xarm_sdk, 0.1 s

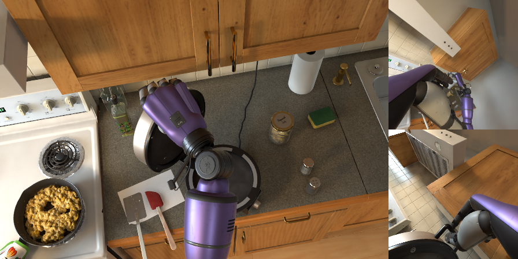R 1092 -480 450, 80 20 -56, 44 43 79, 0, tips 27 61 217, 29 96 217, 11 76 109, -18 73 99, -38 72 91. L 582 15 671, -24 -96 -17, -97 23 4, 168, tips 26 18 216, 37 -182 218, 7 -183 219, -22 -184 213, -49 -181 180. Camera 359 -567 1533, 48 -2 -88, -16 -98 -7
right.set_servo_cartesian([1092.1, -479.5, 450.0, 125.6, 14.9, 114.3])
right.set_gripper_position(0)
right.move_thumb(27.2, 61.2, 217.2)
right.move_index(28.8, 95.8, 216.9)
right.move_middle(10.8, 75.7, 108.6)
right.move_ring(-17.6, 73.3, 99.3)
right.move_little(-38.4, 71.9, 90.6)
left.set_servo_cartesian([582.1, 14.5, 671.2, 167.5, -80.1, -91.3])
left.set_gripper_position(850)
left.move_thumb(26.2, 18.5, 216.2)
left.move_index(36.9, -182.3, 218.3)
left.move_middle(7.0, -182.9, 219.3)
left.move_ring(-21.9, -184.0, 212.7)
left.move_little(-49.1, -180.7, 180.0)

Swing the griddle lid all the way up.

right.set_servo_cartesian([1092.1, -480.1, 446.3, 125.9, 15.0, 114.4])
right.move_thumb(26.5, 62.6, 216.1)
right.move_index(28.3, 99.6, 216.9)
right.move_middle(9.7, 74.4, 109.5)
right.move_ring(-17.7, 72.1, 98.6)
right.move_little(-36.4, 71.0, 92.4)
left.set_servo_cartesian([581.7, 14.5, 671.1, 167.8, -80.1, -91.5])
